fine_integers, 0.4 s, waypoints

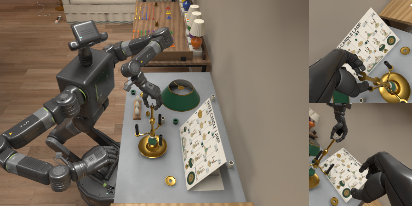R 323 -374 340, 36 54 -76, 42 64 65, 28, tips 15 17 124, 15 76 126, 7 44 74, -10 41 66, -21 39 59. L 373 -36 342, 0 0 -100, -100 -7 0, 25, tips 15 -27 124, 24 -67 125, 6 -67 125, -10 -40 65, -21 -39 59. Base. Camera 681 -864 1197, -24 69 -69, 94 33 0
32314,-37430,34001,7955,26587,9803,2751,1529,1728,12442,1495,7578,12560,658,4379,7378,-982,4071,6568,-2118,3932,5930,37290,-3581,34157,-22949,21453,64,2523,1522,-2663,12425,2385,-6674,12522,624,-6700,12498,-1006,-4031,6488,-2129,-3898,5902,0,0,0

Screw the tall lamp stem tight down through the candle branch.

32313,-37347,34052,7954,26584,9788,2726,1513,1713,12441,1488,7589,12561,658,4344,7306,-984,4069,6578,-2091,3936,5936,37307,-3496,34154,-23577,20800,72,2523,1567,-2679,12396,2384,-6655,12519,626,-6707,12495,-1008,-4034,6568,-2103,-3903,5901,11,0,3
